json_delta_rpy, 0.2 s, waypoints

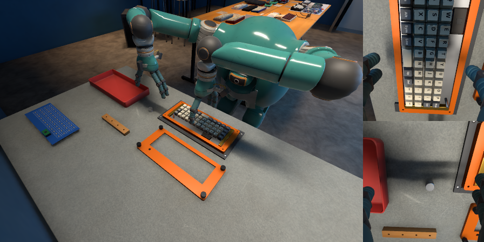R 494 -235 94, -1 1 -100, -14 99 1, 126, tips 0 -75 146, 12 74 147, -12 74 147. L 449 1 73, -3 0 -100, 100 0 -3, 112, tips 0 65 146, 12 -64 147, -12 -64 147. Base. Camera 887 257 501, -56 -46 -69, -64 76 1

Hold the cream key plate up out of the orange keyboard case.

{"right": {"position": {"x": 0.5, "y": 0.3, "z": 0.2}, "rotation": {"roll": 0.2, "pitch": -0.1, "yaw": 0.6}, "thumb": {"thumb_x": 0.0, "thumb_y": 1.1, "thumb_z": 0.0}, "index": {"index_x": 0.0, "index_y": -0.7, "index_z": 0.1}, "middle": {"middle_x": 0.0, "middle_y": -0.6, "middle_z": 0.1}}, "left": {"position": {"x": 0.8, "y": -0.2, "z": -12.3}, "grip": 0.69, "thumb": {"thumb_x": 0.0, "thumb_y": -10.0, "thumb_z": 0.1}, "index": {"index_x": 0.0, "index_y": 16.3, "index_z": -0.1}, "middle": {"middle_x": 0.0, "middle_y": 16.0, "middle_z": -0.1}}, "base": {"forward": -0.1, "left": 0.5, "turn_left": 0.0}}
